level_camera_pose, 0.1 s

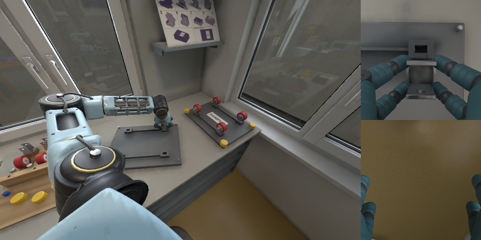R 327 691 -232, 0 100 0, 57 0 82, 112, tips 19 -66 131, 19 66 131, -19 66 131, -19 -66 131. L -98 493 527, -4 91 41, 100 0 9, 23, tips 19 20 130, 19 -19 130, -19 -19 130, -19 20 130. Base. Head 44 41. Camera 1260, 0 65 76, 100 0 0
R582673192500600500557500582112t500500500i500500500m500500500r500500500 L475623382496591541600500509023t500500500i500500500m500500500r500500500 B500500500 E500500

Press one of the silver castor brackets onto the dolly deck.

L475623386496591541600500509008t500485495i500527487m500527488r500473487 E499500
